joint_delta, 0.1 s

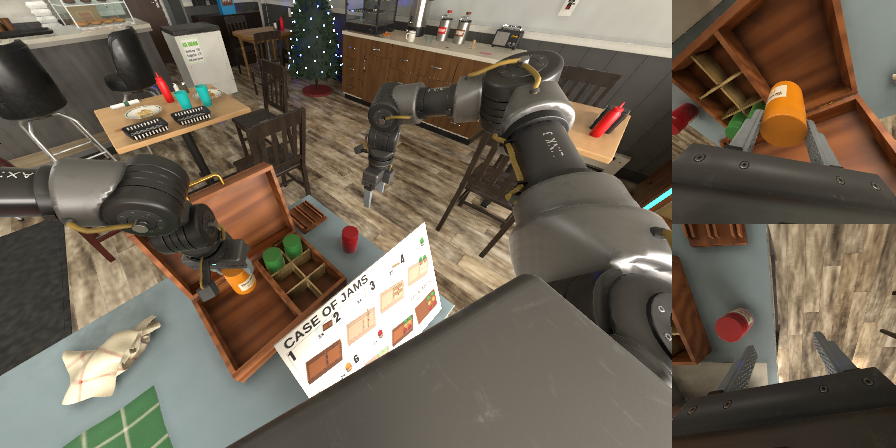R joints 106 42 -121 86 -71 13 -76, 568 -388 181, 0 0 -100, 49 -87 0, 79. L joints 106 11 -110 117 -66 -5 -10, 471 64 199, 19 -8 -98, 41 91 0, 56. Torso joints 780. Base. Head -26 49. Camera 121 -34 674, 59 -29 -75, -43 -90 0

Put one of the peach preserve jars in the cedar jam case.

R500500500501500500501500 L495445514450500510481490
